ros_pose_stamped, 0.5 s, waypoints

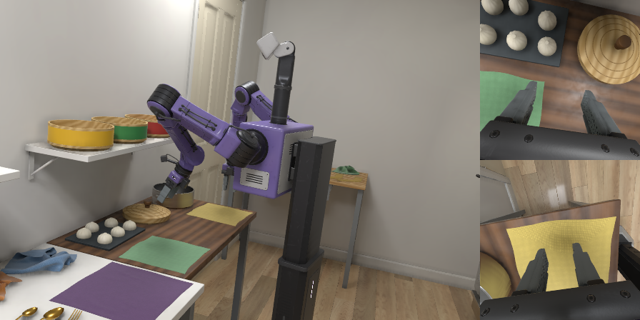R 419 -394 907, 0 0 -100, -99 -17 0, 40. L 437 125 960, 46 8 -89, 17 -99 0, 70. Base. Camera -567 1549 1457, 43 -88 -18, -88 -45 11
right_pose: {position: {x: 0.4189, y: -0.3936, z: 0.9074}, orientation: {x: -0.765, y: 0.644, z: -0.002, w: 0.000}}
right_gripper: {position: 0.0395}
left_pose: {position: {x: 0.4374, y: 0.1246, z: 0.9596}, orientation: {x: -0.968, y: -0.081, z: -0.238, w: 0.019}}
left_gripper: {position: 0.0696}
base: {forward: 0.0000, left: 0.0000, turn_left: 0.000}

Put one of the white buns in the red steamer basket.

right_pose: {position: {x: 0.4189, y: -0.3936, z: 0.9073}, orientation: {x: -0.765, y: 0.644, z: -0.001, w: 0.000}}
left_pose: {position: {x: 0.5087, y: 0.1802, z: 0.8918}, orientation: {x: -0.958, y: -0.079, z: -0.273, w: 0.024}}
